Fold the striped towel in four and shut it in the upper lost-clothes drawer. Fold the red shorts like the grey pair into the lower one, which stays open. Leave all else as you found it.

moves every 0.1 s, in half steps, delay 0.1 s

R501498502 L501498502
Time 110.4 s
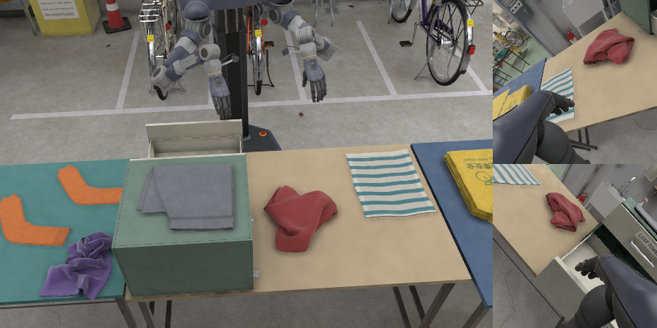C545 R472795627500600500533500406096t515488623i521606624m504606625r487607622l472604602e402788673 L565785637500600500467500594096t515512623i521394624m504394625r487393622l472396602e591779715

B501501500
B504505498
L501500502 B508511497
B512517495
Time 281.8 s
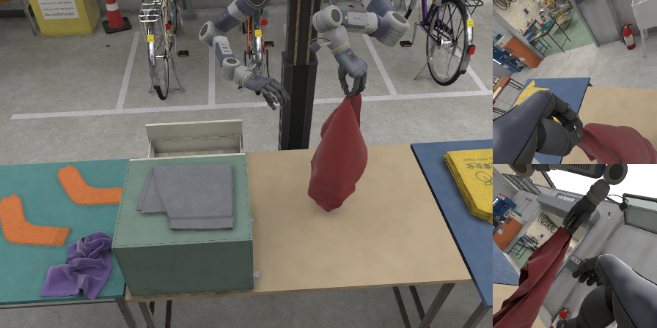C545 R527746567555567450547425452070t515504624i521589626m504589626r488590621l472591608e461736677 L578712535501600500425501566000t515455622i521442626m504444624r488447622l473445610e621687591

R513510501511526487500i500499500e481480499 L492504502498496501500
R513508501512528484500i500501500l500499500e489488497 L494504500
R513508503511524487500t500505500i500498500m500499500e495496495 L494506500501498502500
R509508504507514494500t500501500i500499500e499498496 L494504500501496502500
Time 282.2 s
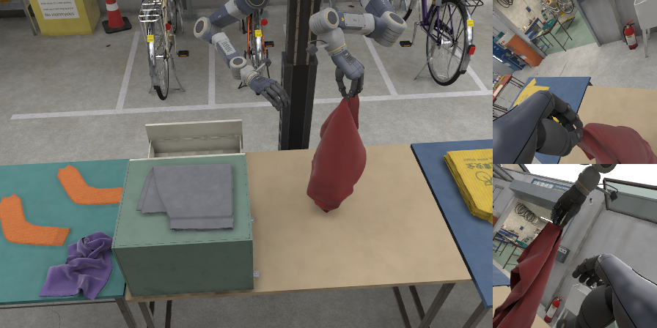C545 R529748567553565445528426439069t515505624i521589626m504589626r488589621l472591608e457731677 L576713534501600499424501564000t515455622i521442626m504444624r488447622l473445610e619688591

R505504503t500505500i500498500m500498500e501500496 L496502501
R501500504500500500500t500498500m500500499e499500496
R501498504e499502496
Rm500501500
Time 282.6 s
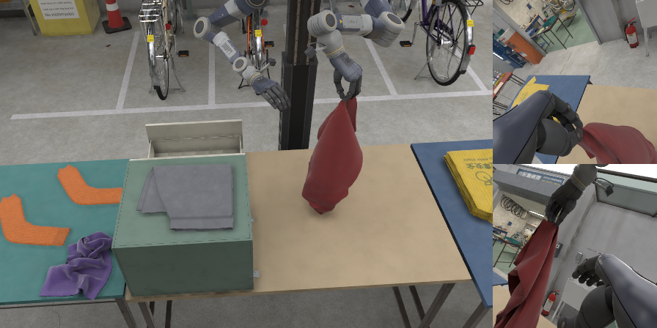C545 R530749567551565444522427435064t515508624i521588626m504587625r488589621l472590608e456731677 L575715533500600500422500563000t515455622i521442626m504444624r488447622l473445610e617688591

hold
hold
hold
hold
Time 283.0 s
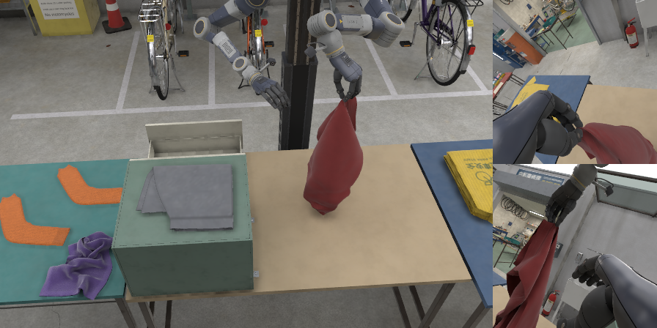C545 R530749567551565444522427435067t515506624i521588626m504589625r488589621l472590608e456731677 L575714534500600500422500563000t515455622i521442626m504444624r488447622l473445610e617688591

hold
hold
hold
hold
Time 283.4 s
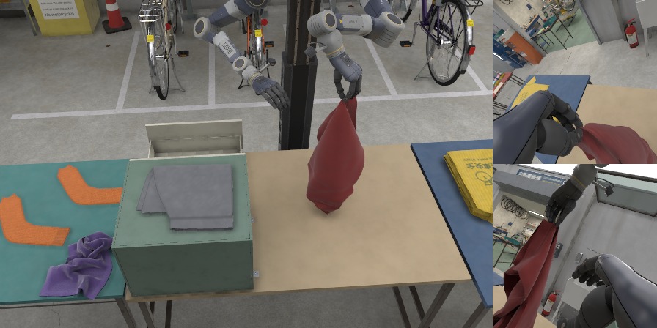C545 R530749567551565444522427435067t515506624i521588626m504589625r488589621l472590608e456731677 L575714534500600500422500563000t515455622i521442626m504444624r488447622l473445610e617688591

hold
hold
hold
hold
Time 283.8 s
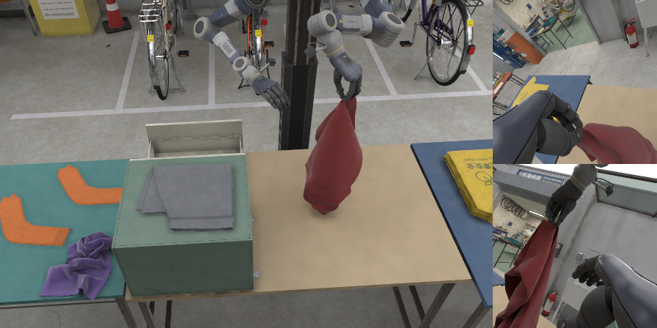C545 R530749567551565444522427435067t515506624i521588626m504589625r488589621l472590608e456731677 L575714534500600500422500563000t515455622i521442626m504444624r488447622l473445610e617688591

hold
hold
hold
hold
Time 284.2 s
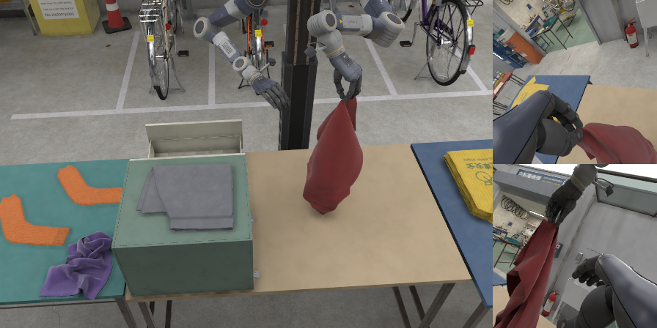C545 R530749567551565444522427435067t515506624i521588626m504589625r488589621l472590608e456731677 L575714534500600500422500563000t515455622i521442626m504444624r488447622l473445610e617688591

hold
hold
hold
hold
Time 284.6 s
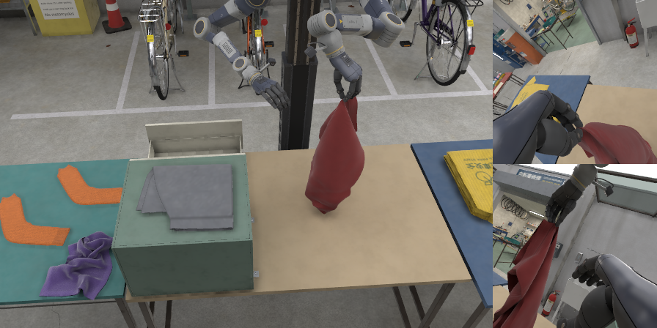C545 R530749567551565444522427435067t515506624i521588626m504589625r488589621l472590608e456731677 L575714534500600500422500563000t515455622i521442626m504444624r488447622l473445610e617688591

hold
hold
hold
hold
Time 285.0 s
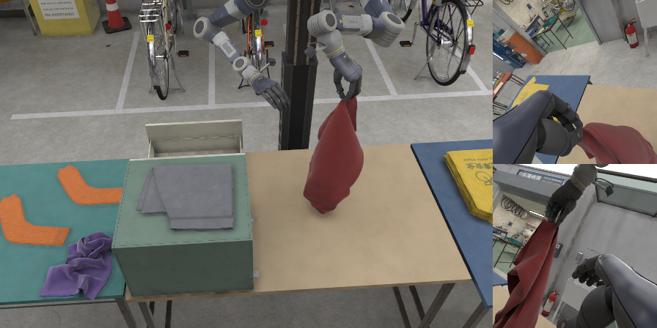C545 R530749567551565444522427435067t515506624i521588626m504589625r488589621l472590608e456731677 L575714534500600500422500563000t515455622i521442626m504444624r488447622l473445610e617688591

hold
hold
hold
hold
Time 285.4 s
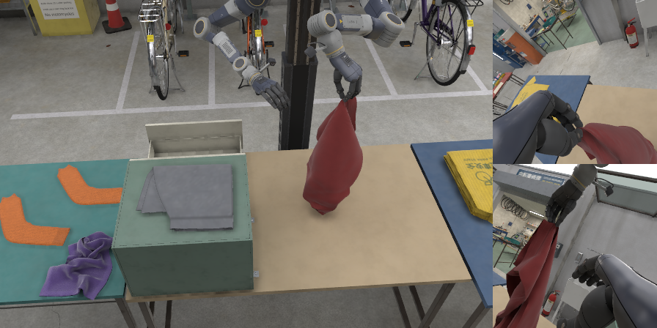C545 R530749567551565444522427435067t515506624i521588626m504589625r488589621l472590608e456731677 L575714534500600500422500563000t515455622i521442626m504444624r488447622l473445610e617688591

hold
hold
hold
hold
